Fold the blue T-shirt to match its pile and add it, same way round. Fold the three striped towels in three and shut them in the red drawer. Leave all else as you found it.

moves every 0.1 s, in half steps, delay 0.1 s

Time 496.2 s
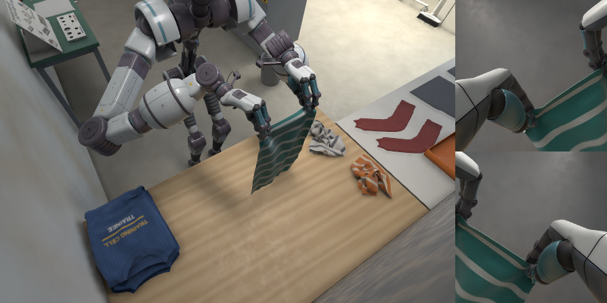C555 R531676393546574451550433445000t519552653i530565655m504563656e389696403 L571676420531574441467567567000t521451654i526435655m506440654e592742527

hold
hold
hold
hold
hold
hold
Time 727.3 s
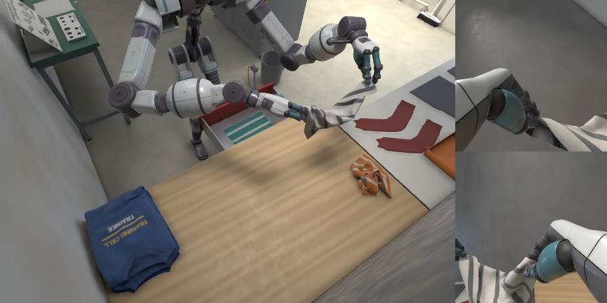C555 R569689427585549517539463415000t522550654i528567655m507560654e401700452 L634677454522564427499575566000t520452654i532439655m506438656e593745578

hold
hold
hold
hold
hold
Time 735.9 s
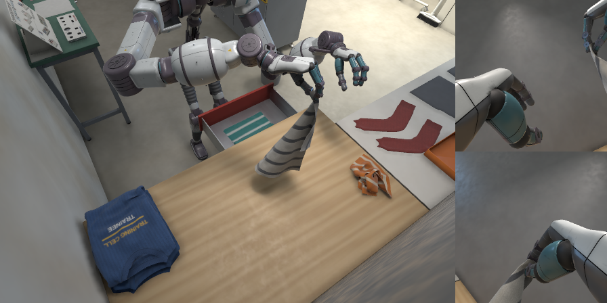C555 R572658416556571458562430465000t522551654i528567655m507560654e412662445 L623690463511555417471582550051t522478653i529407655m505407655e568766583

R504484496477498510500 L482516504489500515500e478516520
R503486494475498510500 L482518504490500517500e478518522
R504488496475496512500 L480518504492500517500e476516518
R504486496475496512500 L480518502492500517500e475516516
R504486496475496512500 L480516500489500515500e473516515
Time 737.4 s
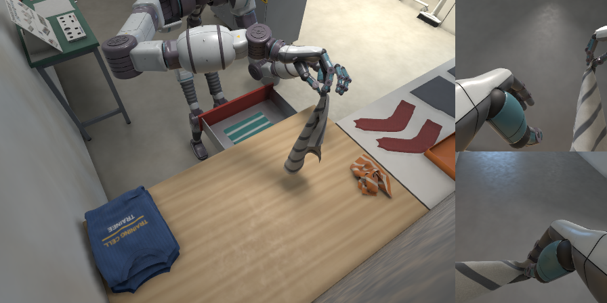C555 R574647412539544419586450514000t522551654i528567655m507560654e416644447 L607702464488533406438571533051t522478653i529407655m505407655e551777595

R502494500477502514500 L482512496495504513500e493504515
R502492500477502514500 L482510496495506513500e493504513
R502496500477502514500 L480512496495506514500e493504513
R504498500477502514500 L480514496495504514500e493506513
R504496500477502514500 L482512496495504514500e493504511
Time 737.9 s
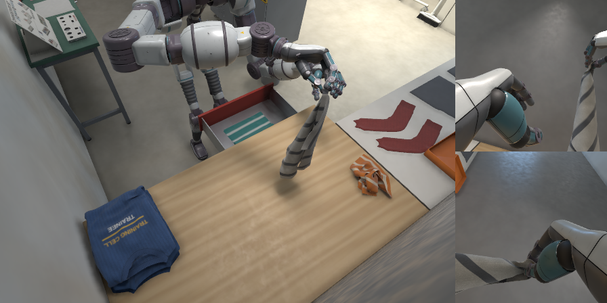C555 R575645411533530410591466522000t522551654i529567655m507560654e418638448 L602705463480527406430564533051t522478653i529407655m505407655e549778598

R502496500477502514500 L484508495497504512500e495502511
R502496500481502512500 L484506495497504510500e499500510
R500496500485500509500 L487506495497502508500e503502512
R500500500489500507500 L492506497499502506500e505502512
L496502498e505500508
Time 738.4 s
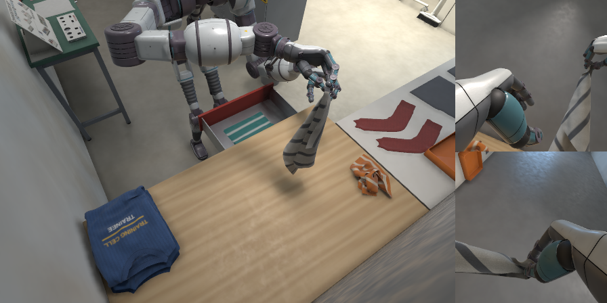C555 R575643411529516406595481526000t522552654i529567655m507560654e420634449 L597707462475522406425557533051t522478653i529407655m505407655e548779601

Le502500504
hold
hold
hold
hold
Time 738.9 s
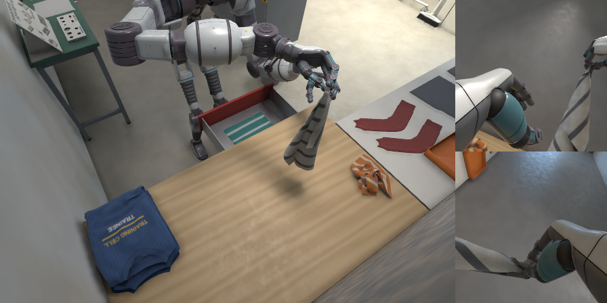C555 R575643411529514405595483526000t522552654i529567655m507560654e421634449 L597707462474521406424556533051t522478653i529407655m505407655e548779602

hold
hold
hold
hold
hold
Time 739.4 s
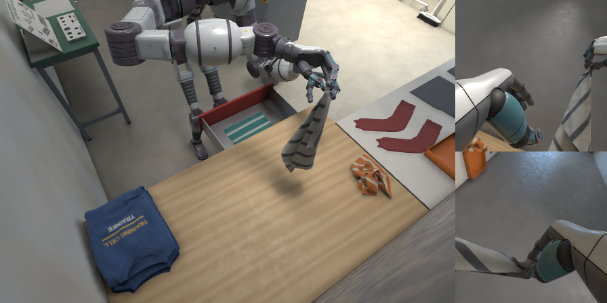C555 R575643411529514405595482526000t522552654i529567655m507560654e421634449 L597707462474521406424556533051t522478653i529407655m505407655e548779602

hold
hold
hold
hold
hold
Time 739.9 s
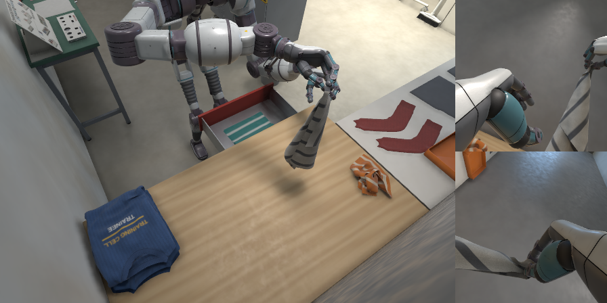C555 R575643411529514405595482526000t522552654i529567655m507560654e421634449 L597707462474521406424556533051t522478653i529407655m505407655e548779602

hold
hold
hold
hold
hold
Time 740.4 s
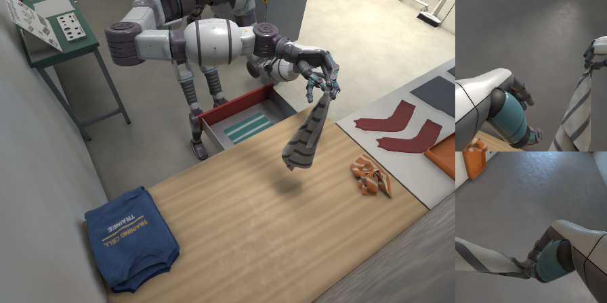C555 R575643411529514405595482526000t522552654i529567655m507560654e421634449 L597707462474521406424556533051t522478653i529407655m505407655e548779602

hold
hold
hold
hold
hold
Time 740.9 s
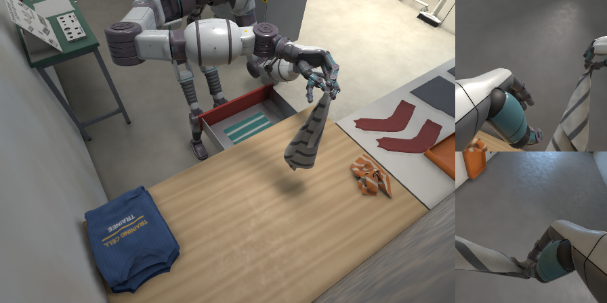C555 R575643411529514405595482526000t522552654i529567655m507560654e421634449 L597707462474521406424556533051t522478653i529407655m505407655e548779602

hold
hold
hold
hold
hold
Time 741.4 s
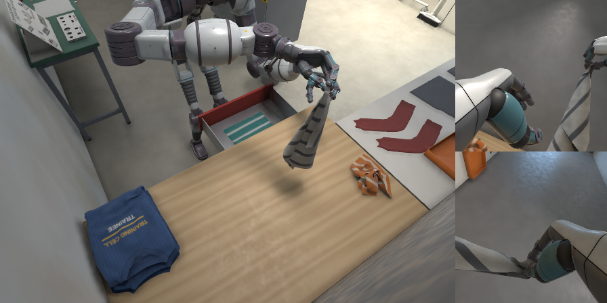C555 R575643411529514405595482526000t522552654i529567655m507560654e421634449 L597707462474521406424556533051t522478653i529407655m505407655e548779602

hold
hold
hold
hold
hold
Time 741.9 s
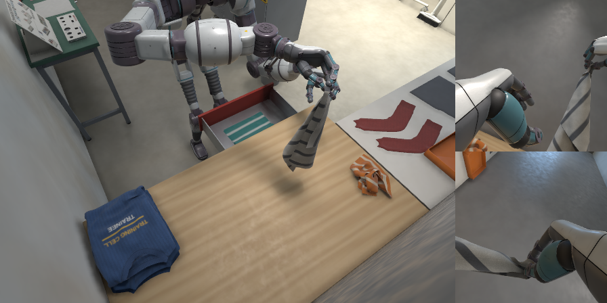C555 R575643411529514405595482526000t522552654i529567655m507560654e421634449 L597707462474521406424556533051t522478653i529407655m505407655e548779602

hold
hold
hold
hold
hold
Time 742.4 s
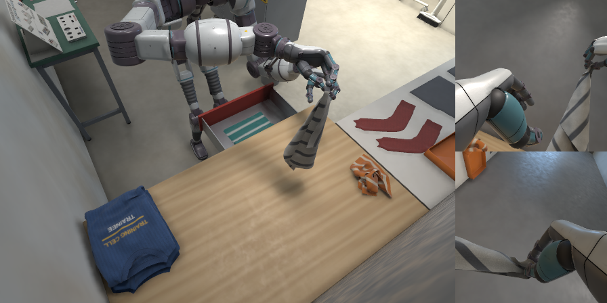C555 R575643411529514405595482526000t522552654i529567655m507560654e421634449 L597707462474521406424556533051t522478653i529407655m505407655e548779602

hold
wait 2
R502502500502504502500
R502502502506508503500
R506504503512512503500
R506504503516514503500
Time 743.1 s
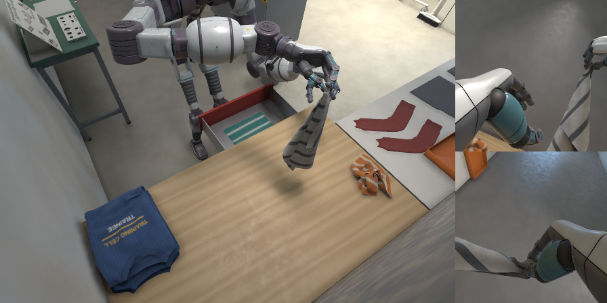C555 R575644411525517405596483522000t522552654i529567655m507560654e422633450 L597707461474521406424556533051t522478653i529407655m505407655e548779602

R508506503518518504500e535472509
R508506501520520504500e541466512
R510506503522520504500
R508508503523520506500 L500502500500500502500
R508508503523522506500 L500502500
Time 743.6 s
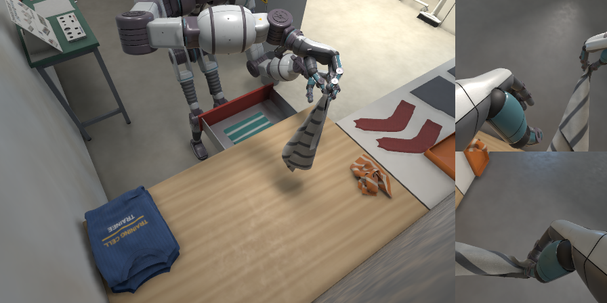C555 R577646411508535407599484503000t522552654i529567655m507560654e431626452 L597707462474521406424556533051t522478653i529407655m505407655e548778602

R508506501522522504500
R508508501522522504500
R506508501520520504500
R506506503520522500500
R506508501518524496500e539492512
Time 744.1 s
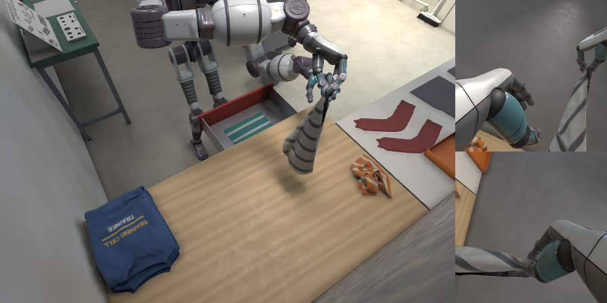C555 R578649412491551415598489483000t522552654i529567656m507560654e443622455 L597707462474521406424556533051t522478653i529407655m505407655e548778602

R508510501516524495500
R506510499516524495500
R506504499516526495500
R506510499516526495500
R506512499516524495500
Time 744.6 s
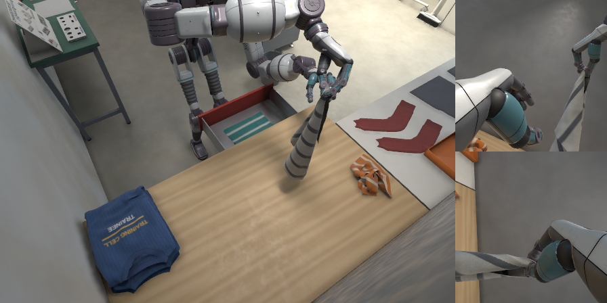C555 R579652413475566429590489458000t522552653i529568656m507560654e453622458 L597707461474521406424556533051t522478653i529407655m505407655e548779601

R506510499516524495500
R504512498516526495500e535502513
R506512499516526495500e539502514
R506510497516524495500e535504513
R506512499516524495500
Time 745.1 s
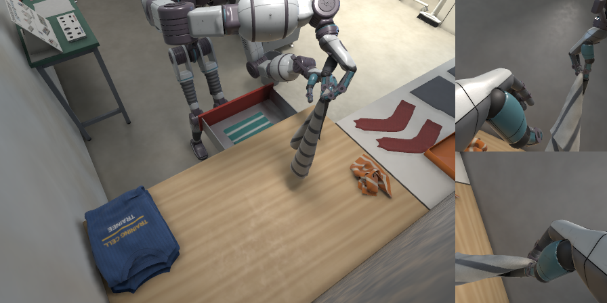C555 R580656413464577447578493437000t522553653i528568656m507560654e463623461 L597707461474521406424556533051t522478653i529407655m505407655e548779601

R504508498513526493500 L500500500
R504510500511526493500
R504512498509526491500
R504512500507526489500
R504510498505526489500
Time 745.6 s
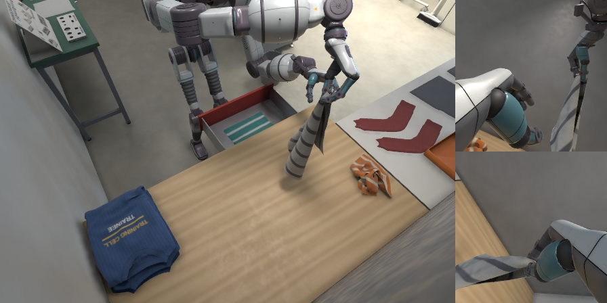C555 R580659413460585465560496420000t522553653i528569656m507560654e472626463 L597707462474521406424556533051t522478653i529407655m505407655e548779602

R504508500505528489500
R504510500507528489500e525502514
R504512500507526489500
R502512500505526491500
R502512500505528491500
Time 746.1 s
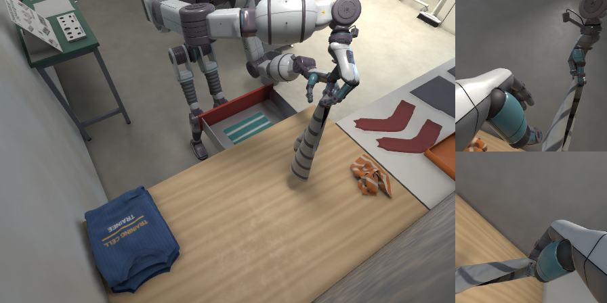C555 R581662414462590480538496408000t523553653i528569656m507560654e478628466 L597707462474521406424556533051t522478653i529407655m505407655e548779602

R502510500505526491500
R502508500505522491500
R502506498503516494500
R500504500504512496500
hold
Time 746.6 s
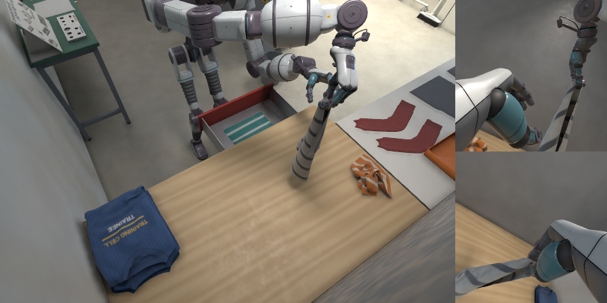C555 R582665414466594492519498402000t523553653i528569656m507560654e483631468 L597707462474521406424556533051t522478653i529407655m505407655e548779602

R500502502500502498500
hold
R500500500
hold
hold
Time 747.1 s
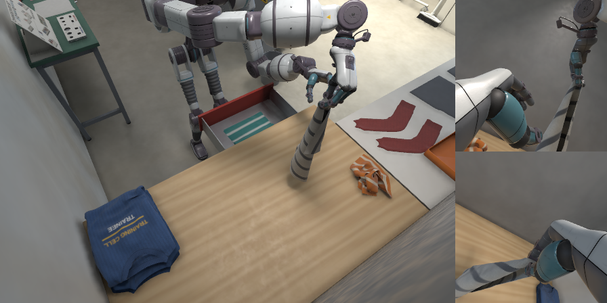C555 R582665414467594493517499402000t523553653i528569656m507560654e484631469 L597707462474521406424556533051t521478653i529407655m505407655e548779602

hold
hold
hold
hold
hold
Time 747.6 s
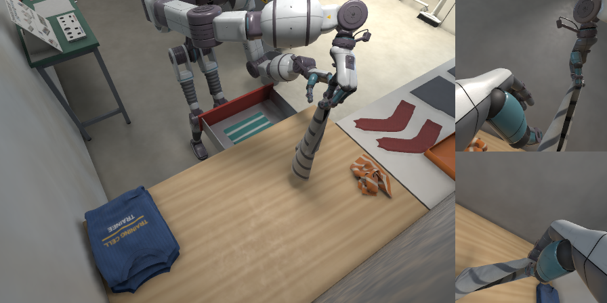C555 R582665414467594493517499402000t523553653i528569656m507560654e484631469 L597707462474521406424556533051t522478653i529407655m505407655e548779602

hold
hold
hold
hold
hold
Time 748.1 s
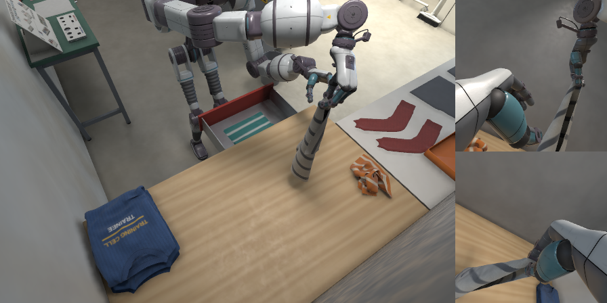C555 R582665414467594493517499402000t523553653i528569656m507560654e484631469 L597707462474521406424556533051t522478653i529407655m505407655e548779602

hold
hold
hold
hold
hold
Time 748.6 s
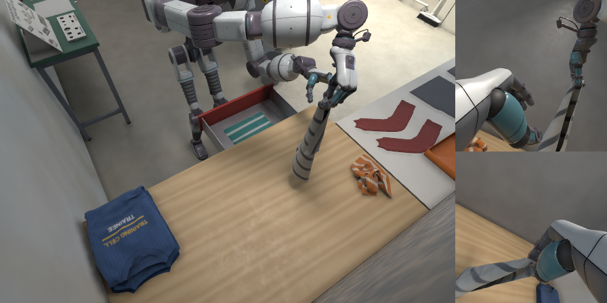C555 R582665414467594493517499402000t523553653i528569656m507560654e484631469 L597707462474521406424556533051t521478653i529407655m505407655e548779602

hold
hold
hold
hold
hold
